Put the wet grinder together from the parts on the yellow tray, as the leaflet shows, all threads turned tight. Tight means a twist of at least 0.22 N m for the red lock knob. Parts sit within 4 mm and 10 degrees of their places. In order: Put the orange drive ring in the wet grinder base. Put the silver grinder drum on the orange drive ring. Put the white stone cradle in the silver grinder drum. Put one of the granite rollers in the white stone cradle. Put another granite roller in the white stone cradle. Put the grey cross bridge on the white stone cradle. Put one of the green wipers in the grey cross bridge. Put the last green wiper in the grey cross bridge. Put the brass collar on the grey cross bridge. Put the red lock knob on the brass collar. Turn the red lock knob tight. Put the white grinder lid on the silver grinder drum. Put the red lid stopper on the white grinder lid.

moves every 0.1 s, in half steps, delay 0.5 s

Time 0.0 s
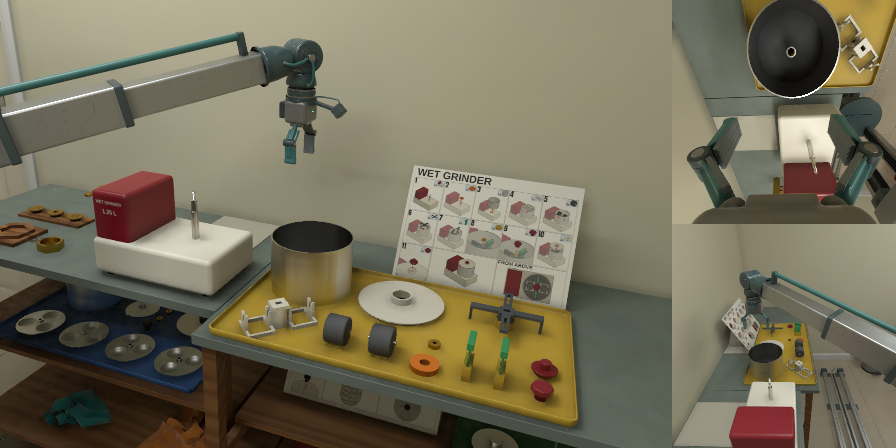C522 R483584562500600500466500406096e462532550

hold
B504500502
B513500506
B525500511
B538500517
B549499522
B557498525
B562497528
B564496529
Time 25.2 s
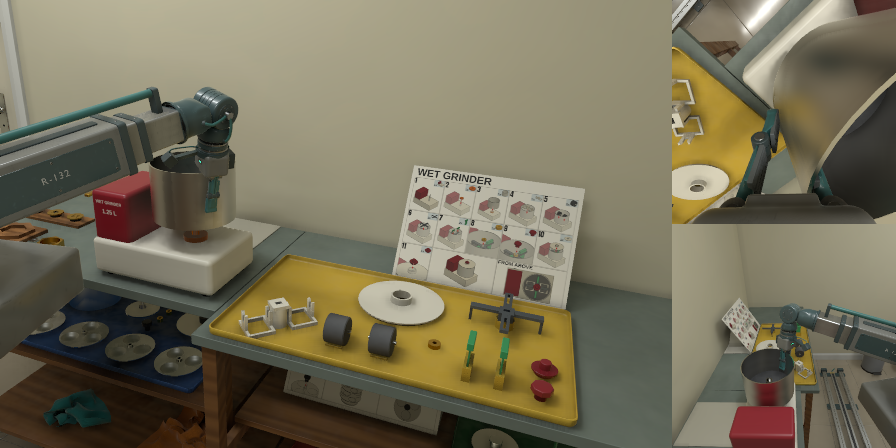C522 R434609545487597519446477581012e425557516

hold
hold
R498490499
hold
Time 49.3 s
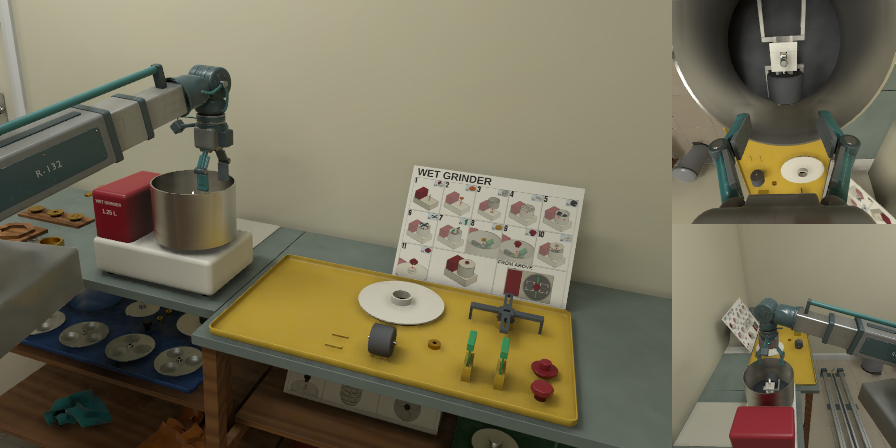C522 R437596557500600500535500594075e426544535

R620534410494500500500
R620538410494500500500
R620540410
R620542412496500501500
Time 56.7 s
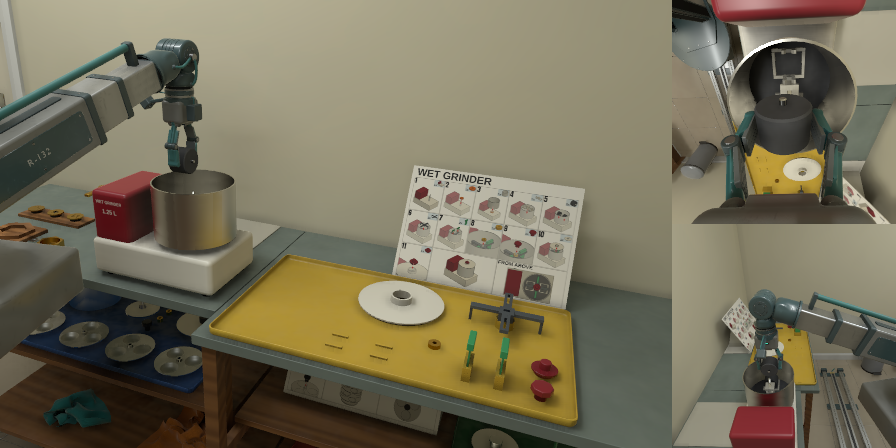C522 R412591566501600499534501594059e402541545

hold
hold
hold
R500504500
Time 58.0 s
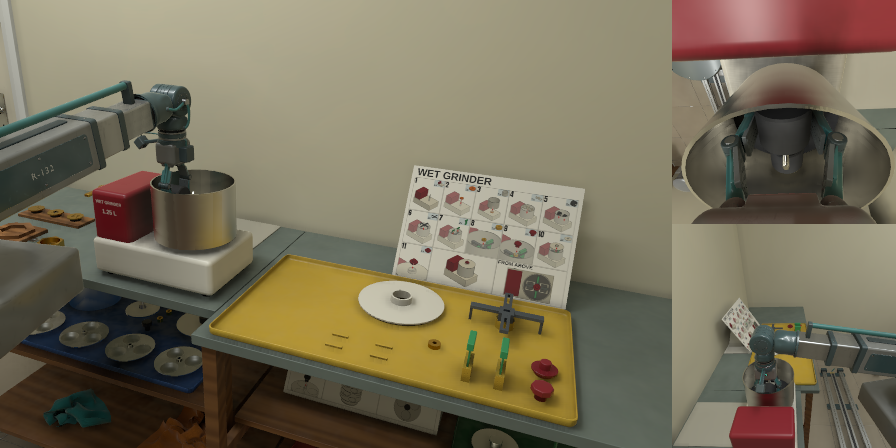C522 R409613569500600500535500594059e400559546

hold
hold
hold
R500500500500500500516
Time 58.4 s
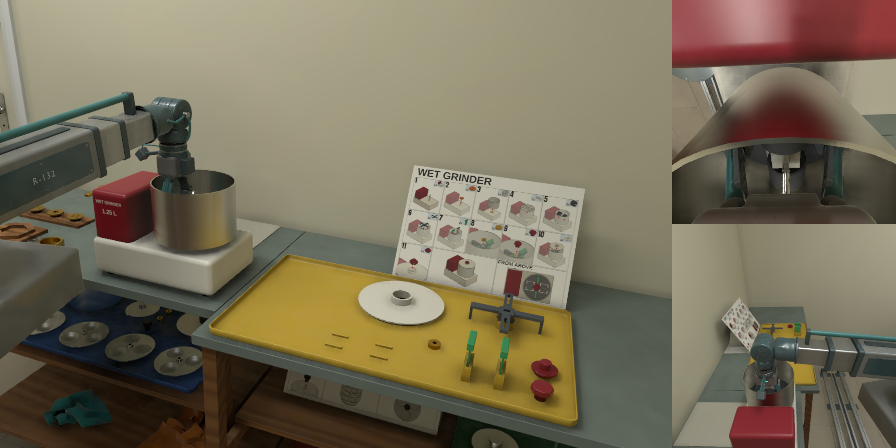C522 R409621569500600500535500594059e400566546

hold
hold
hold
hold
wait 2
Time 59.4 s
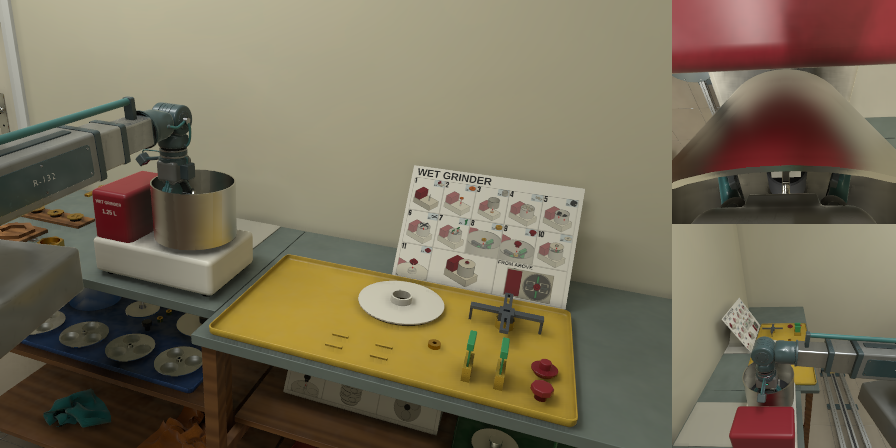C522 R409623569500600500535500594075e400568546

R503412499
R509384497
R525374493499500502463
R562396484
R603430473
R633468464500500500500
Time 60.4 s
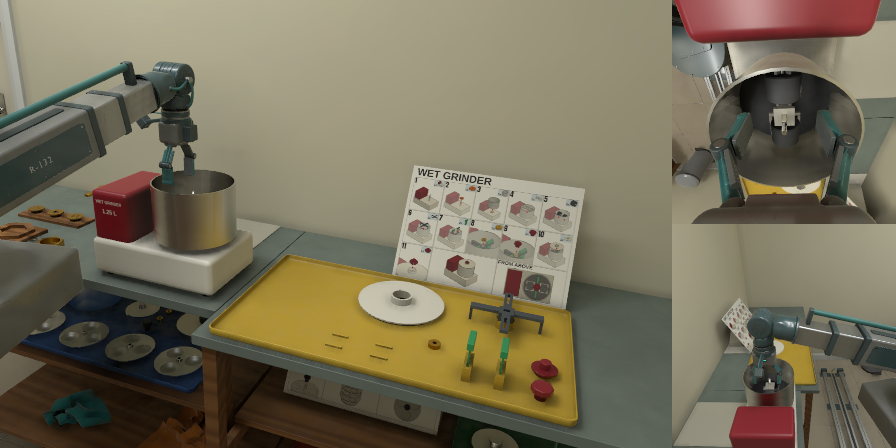C522 R415596567499600500534500594064e408544545

R648516460
R647518460
R647522460
R645524459
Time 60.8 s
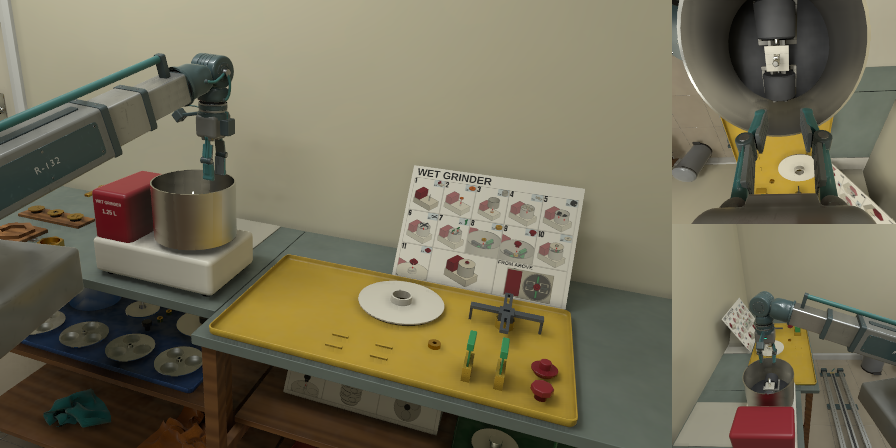C522 R441594560499600501534500594038e430544539

R645526459
R645526459
R644528461
R644530461
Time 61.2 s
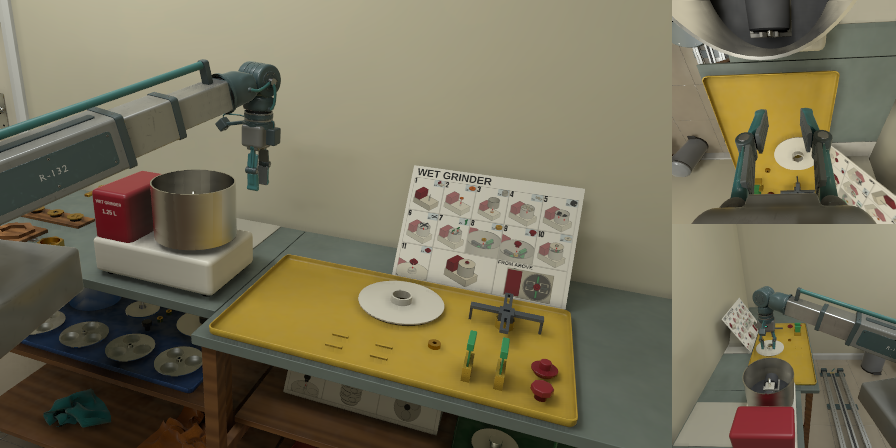C522 R463597554499600500535500594038e448545536

R644530461
R644532461
R644532461
R644532461
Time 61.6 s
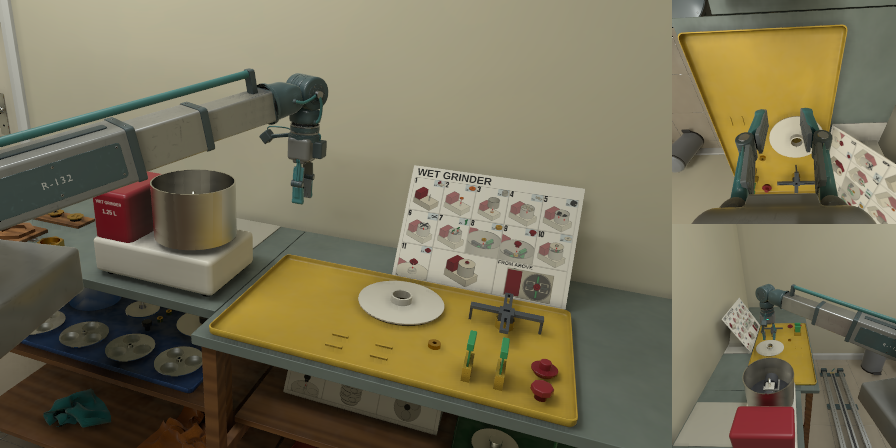C522 R492602546499600500535500594038e477550530

R642534460
R642536460
R642536460
R644536461
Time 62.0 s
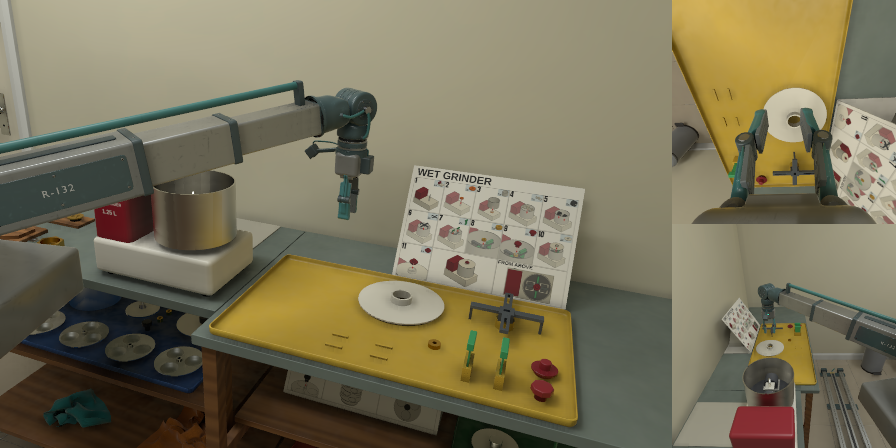C522 R518607539499600500534500594038e501554525

R642536460
R642538460
R640542462
R635556462
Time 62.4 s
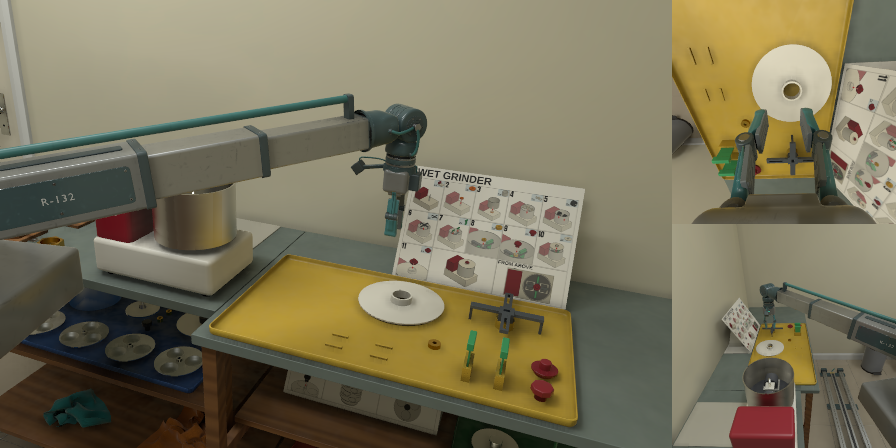C522 R543613532499600500534500594038e525560520

R626568466
R601580473
R571586480
R539572489
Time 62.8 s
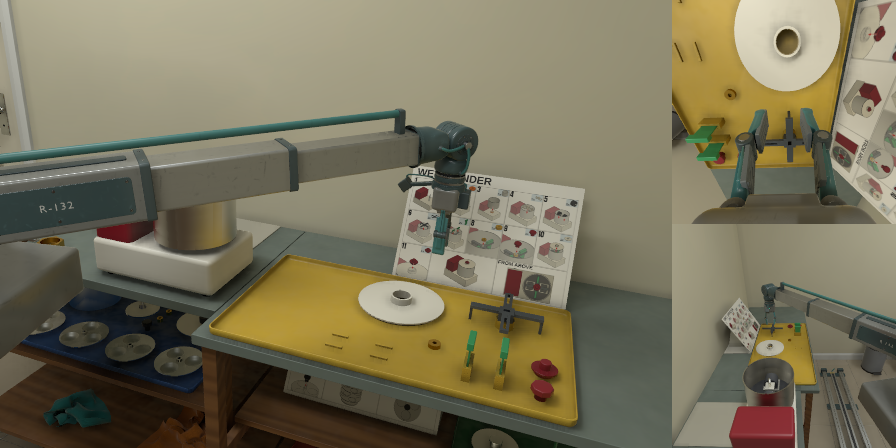C522 R569620525499600500535500594038e549566514

R516554495
R504528499
R500512500
hold
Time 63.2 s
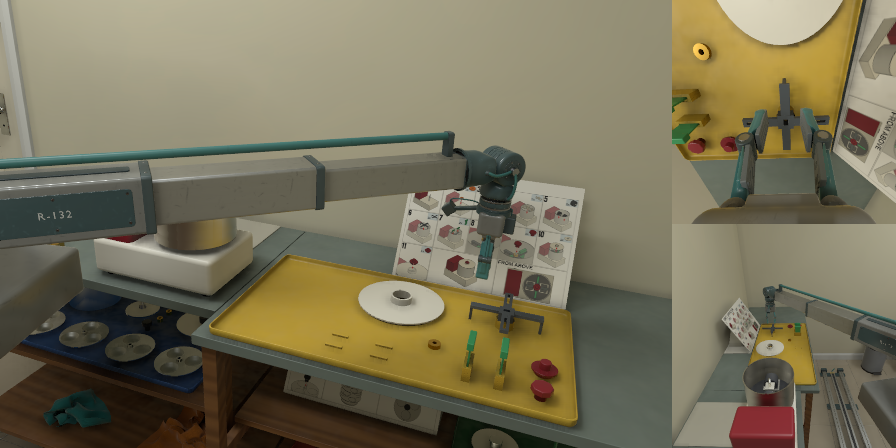C522 R590632519499600500535500594038e568577510

hold
R500508500
R499518497
R499536497499500497500
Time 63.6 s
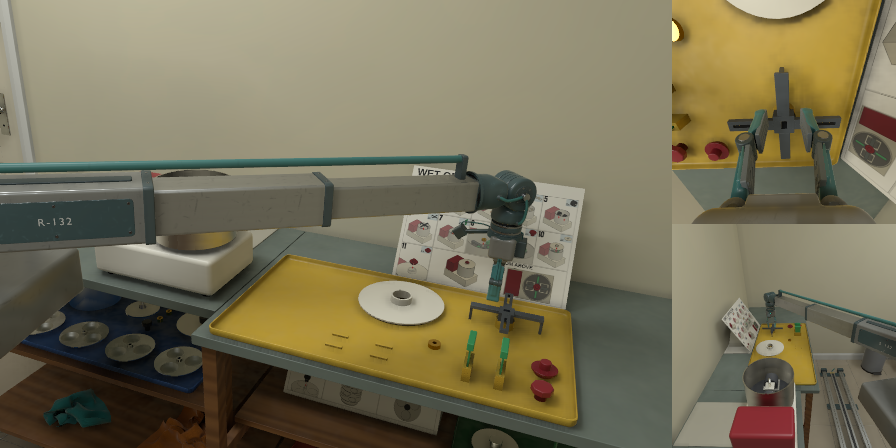C522 R593641518499600500534500594038e570584510

R499546496
R501544498
R500532500
R500518500
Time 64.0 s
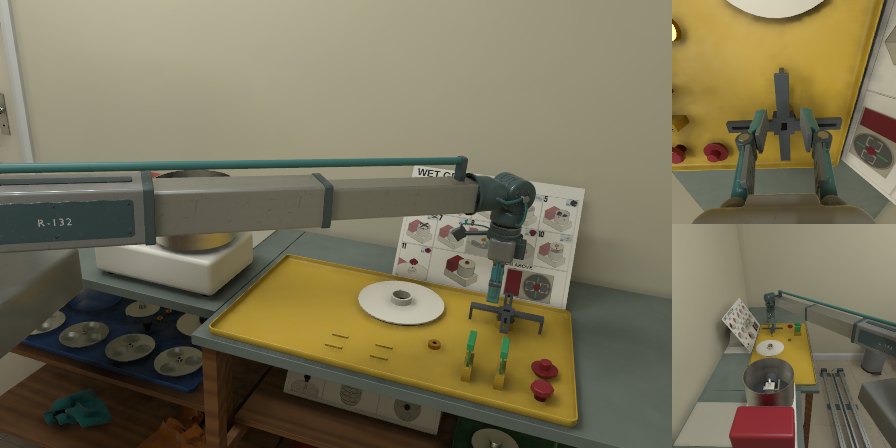C522 R593642518500600500535500594038e570584510

hold
hold
R500500500500500500462
hold
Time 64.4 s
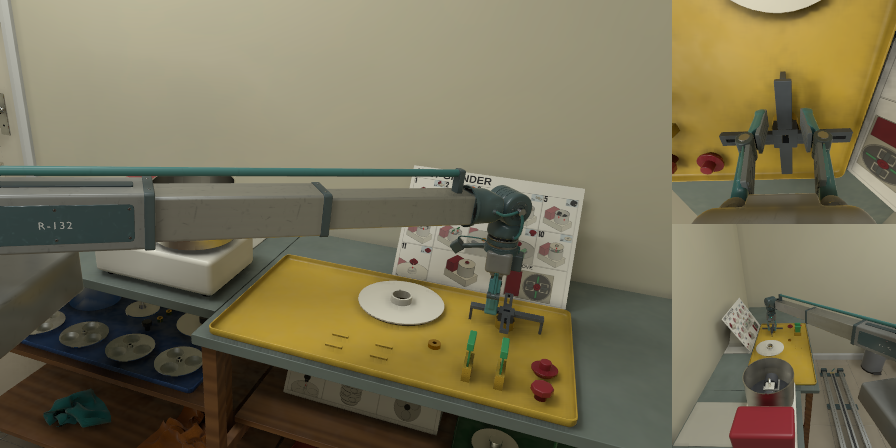C522 R593650518501600500535500594038e569591510

hold
hold
hold
hold
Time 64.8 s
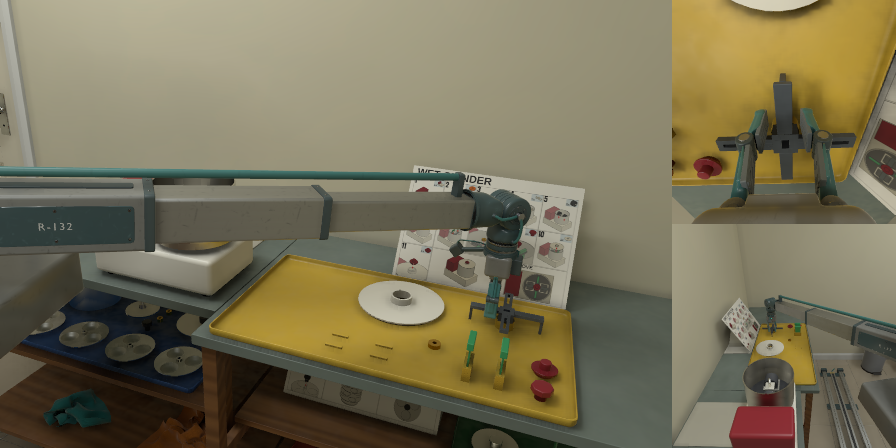C522 R593651518501600500535500594038e569592510

hold
hold
R500486500
R498470499
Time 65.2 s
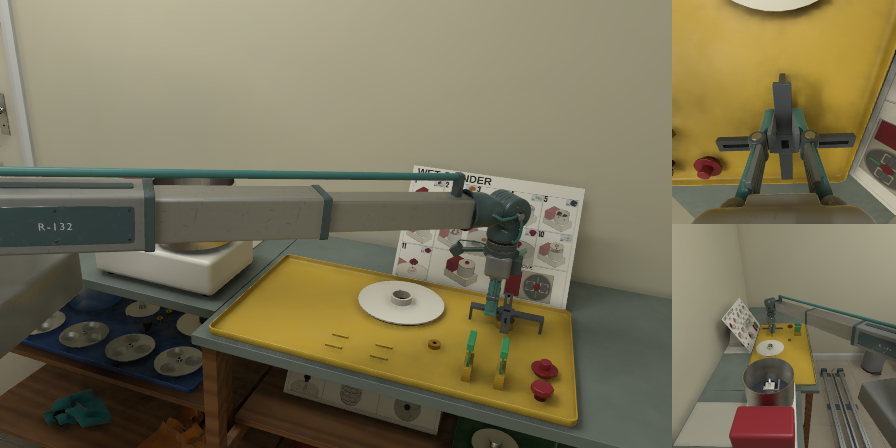C522 R593651518501600500535500594017e569592510

R491438501
R479412506
R450396514
R418394523
R390406531
R374420536
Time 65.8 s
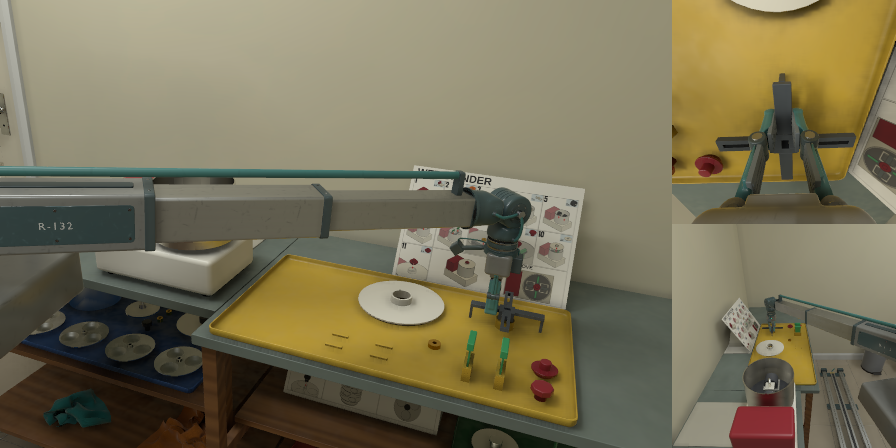C522 R593649518501600500535500594017e569590510

R365434538
R360442538
R360446538
R358448538
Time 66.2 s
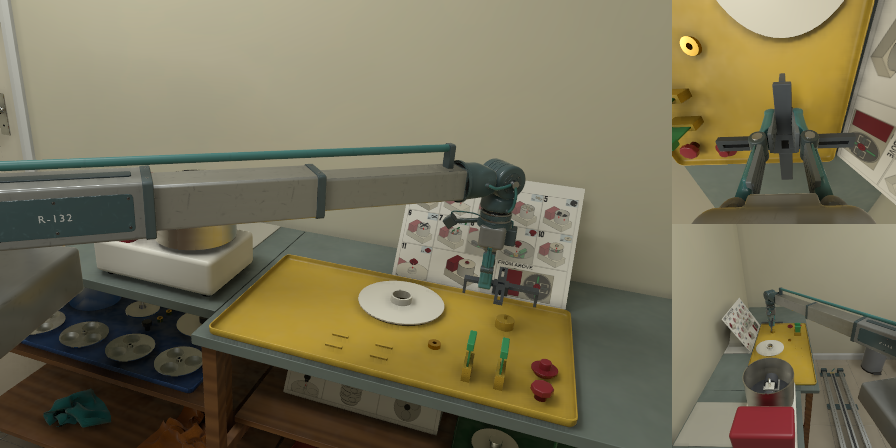C522 R583630520501600500534500594017e557572512

R358448538
R358446538
R358448538
R360450538
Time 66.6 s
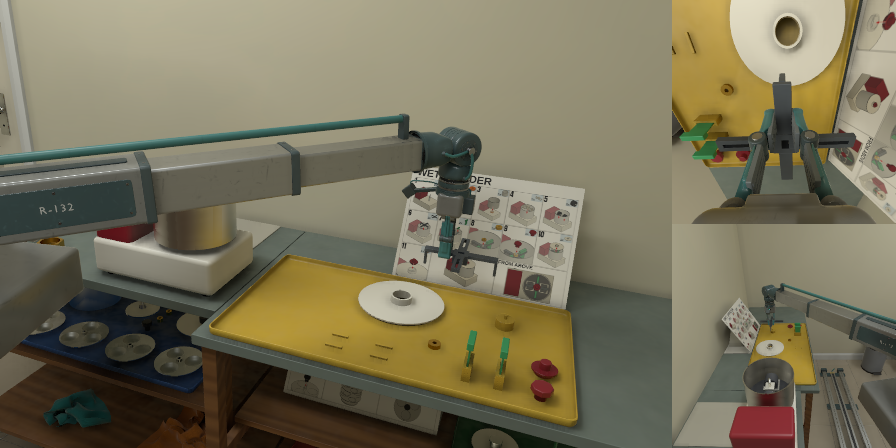C522 R559618527501600500535500594017e533562518

R358452540
R358452540
R358452540
R358456540
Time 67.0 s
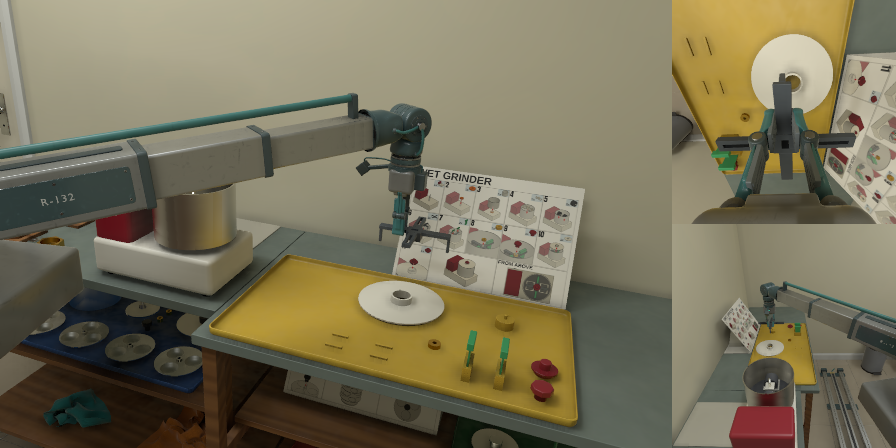C522 R534609534501600500535500594017e509554523

R356458539
R356460539
R356462539501500503500
R354464538
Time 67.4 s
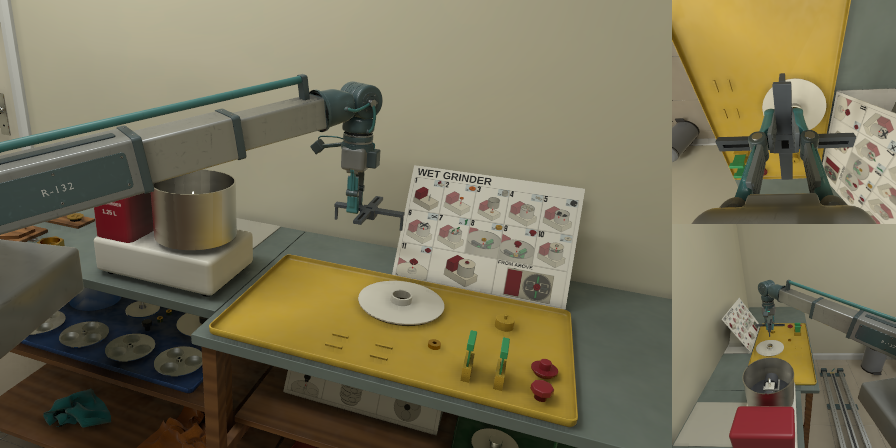C522 R509600541501600500535500594017e485547528

R353468540
R353470540
R353474542
R352478540
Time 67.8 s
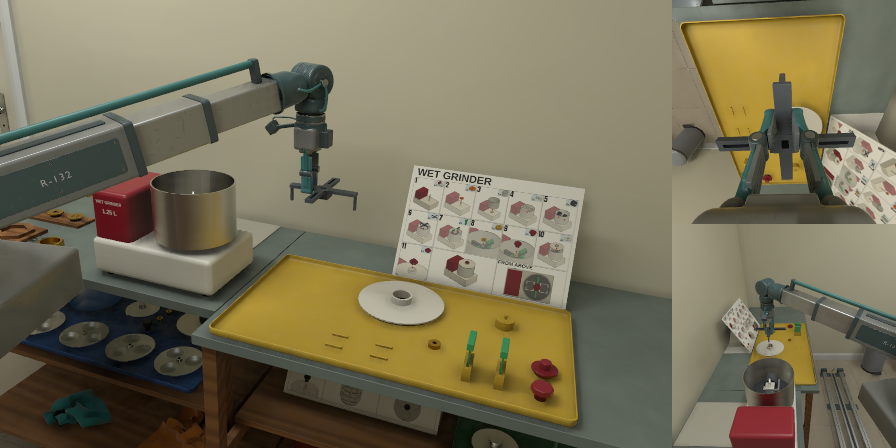C522 R483593548501600500535500594017e462541533

R352484540
R352490540
R353504540
R362522539
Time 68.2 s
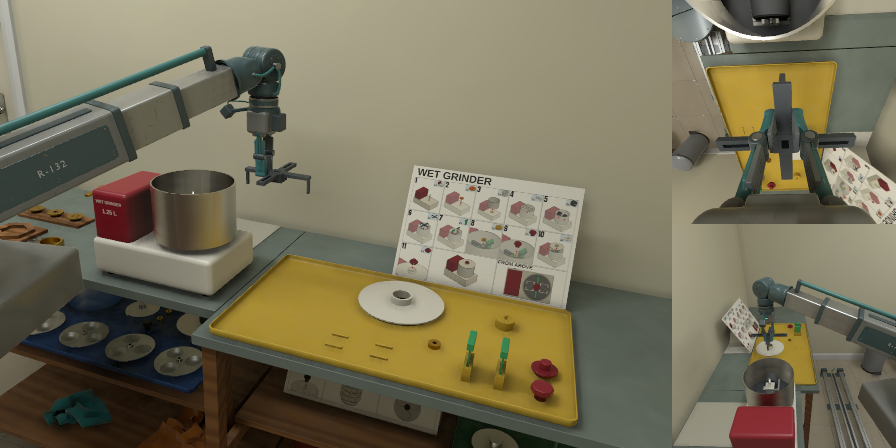C522 R457587555501600500535500594017e439537537

R394552530
R433578519
R470576509
R491558503
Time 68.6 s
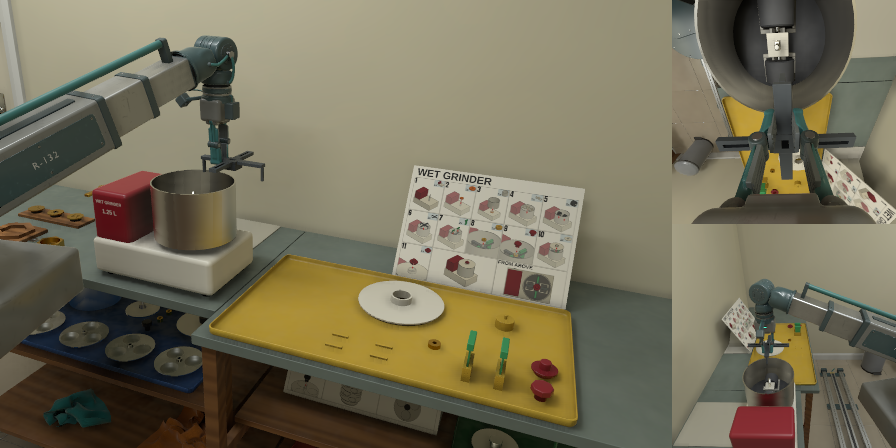C522 R431584562501600500535500594017e416535542

R499530502
hold
hold
R500500500
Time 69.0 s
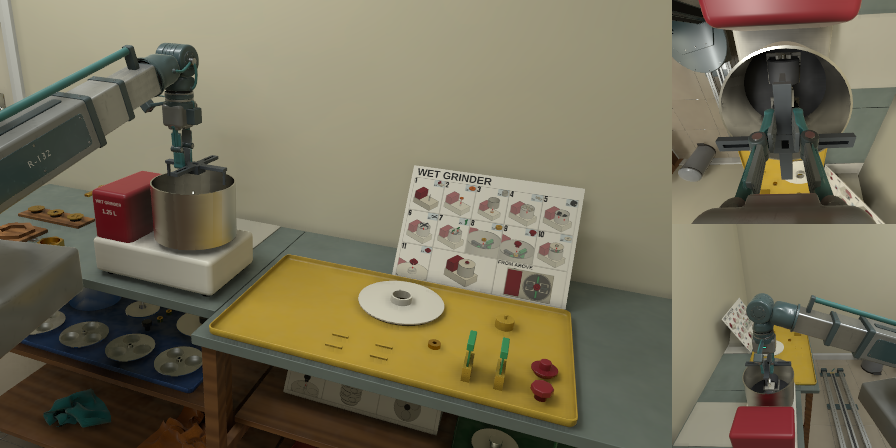C522 R413594567500600500535500594017e403545545

hold
hold
R500508500
R500516500
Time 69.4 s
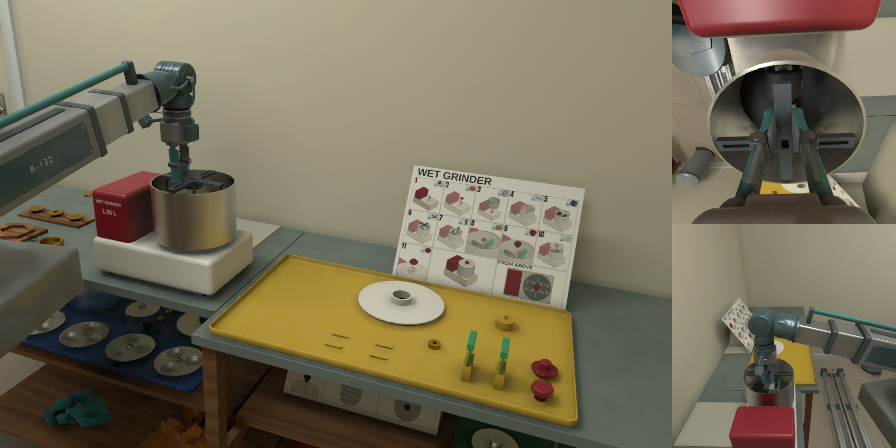C522 R413599567500600500535500594017e403548545

R500524500
R500528500
R500532500
R500534500
R500534500
R501532498
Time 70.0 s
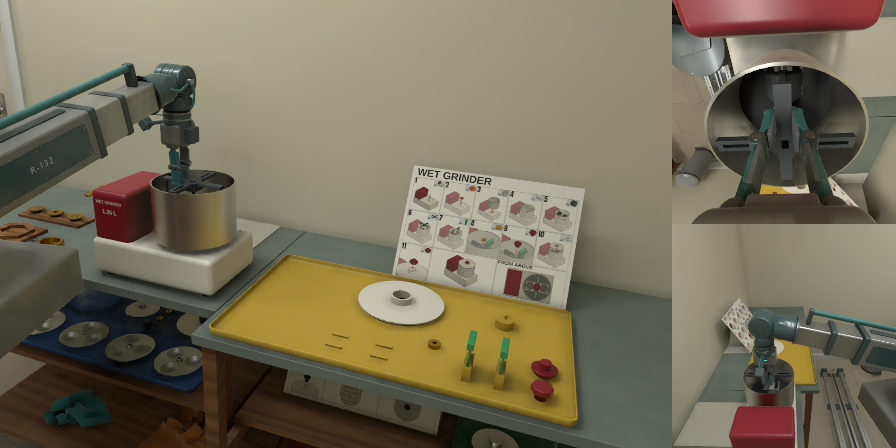C522 R413602567500600500535500594017e403550545

R501526498
R500522500
R500514500
hold
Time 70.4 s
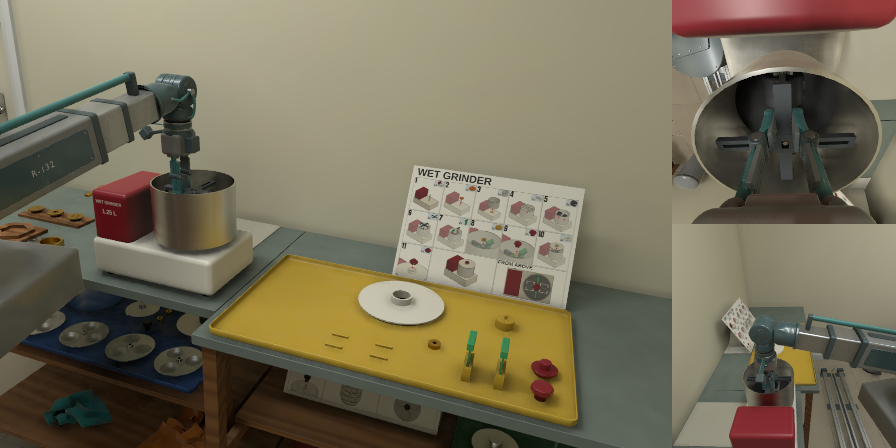C522 R413608567500600500535500594017e403555545

hold
R500502500500500500521
hold
hold
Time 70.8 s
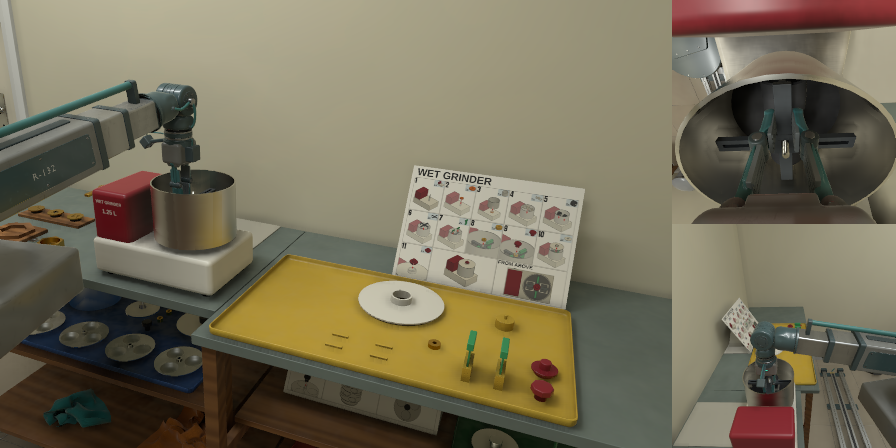C522 R413612567500600500535500594017e403558545

hold
hold
hold
hold
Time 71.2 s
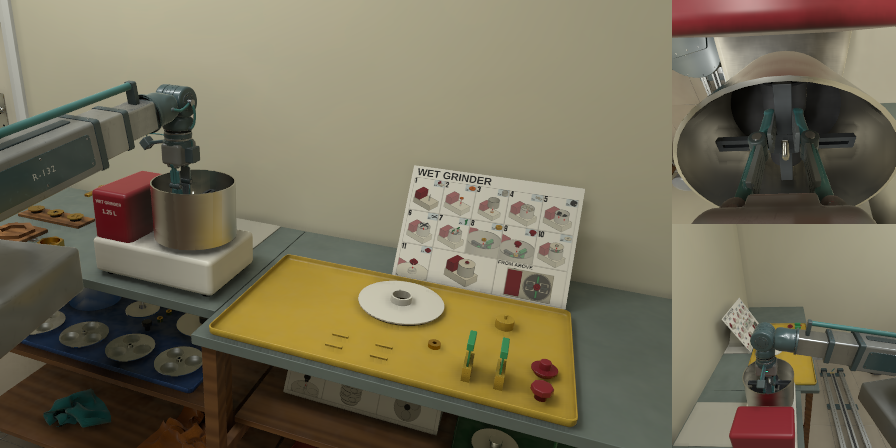C522 R413612567500600500535500594025e403559545

hold
R500486500
R500468500
R503436499500502500500
R513412493500504500494
R546410472500514500500
R583426448500524500500
